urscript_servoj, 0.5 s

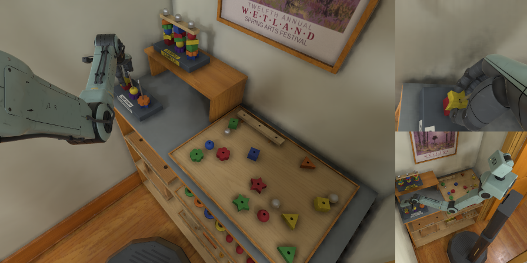R joints -29 28 73 1 -63 -1, 672 349 79, 0 0 -100, 87 50 0, 26, tips 20 33 148, 32 78 150, 7 79 149, -13 52 67. Torso joints 833. Base. Camera 55 -283 678, 59 25 -76, 39 -92 0
servoj([-0.4995, 0.4822, 1.2678, 0.0172, -1.1065, -0.0232])
rq_move(197)
set_thumb([0.020, 0.033, 0.148])
set_index([0.032, 0.078, 0.150])
set_middle([0.007, 0.079, 0.149])
set_ring([-0.013, 0.052, 0.067])
set_torso([0.833])
set_base([0.000, 0.000, 0.0000])

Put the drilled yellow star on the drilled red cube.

servoj([-0.4994, 0.4827, 1.2666, 0.0171, -1.1065, -0.0232])
rq_move(182)
set_thumb([0.019, 0.029, 0.148])
set_index([0.032, 0.083, 0.150])
set_middle([0.007, 0.083, 0.149])
set_base([0.000, 0.000, -0.0003])
